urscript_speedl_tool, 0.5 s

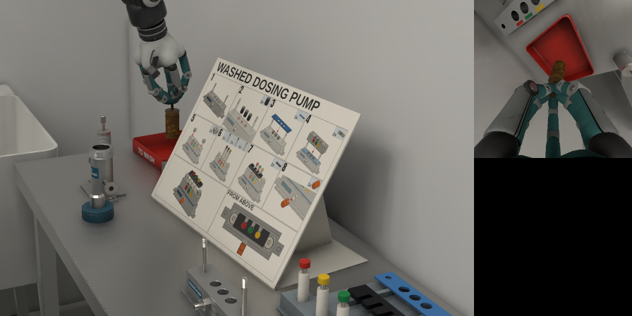R -132 474 1646, 21 94 27, -57 -11 81, 7, tips 0 -11 146, 11 -3 146, 7 9 146, -7 10 147, -12 -4 146. Camera 621, 1 35 94, 100 -2 0

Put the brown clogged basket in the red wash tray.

speedl(in_tool([0.002, -0.001, 0.006, 0.00, 0.00, 0.00]), a=5)
rq_move(255)
set_thumb([0.000, 0.002, -0.001])
set_index([0.001, -0.002, 0.002])
set_middle([0.000, 0.000, 0.000])
set_ring([-0.003, -0.001, 0.000])
set_little([0.000, 0.000, 0.000])
